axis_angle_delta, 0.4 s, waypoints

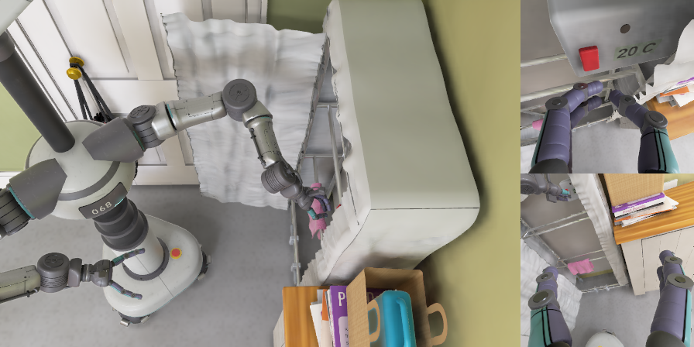R 303 -28 1000, 53 78 -34, 76 -61 -21, 83, tips 0 -50 96, 8 49 97, -8 49 97. L 443 418 953, 64 42 -64, 54 -84 -1, 5, tips 0 8 95, 8 -9 96, -8 -9 96. Camera 638 7 1938, -34 32 -88, 63 78 3

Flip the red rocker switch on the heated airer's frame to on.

right position: 0.0 0.0 0.0
left position: 0.9 1.1 -0.2; gripper: 0.5; thumb: 0.0 0.1 0.1; index: 0.0 0.1 0.0; middle: 0.0 0.1 0.0
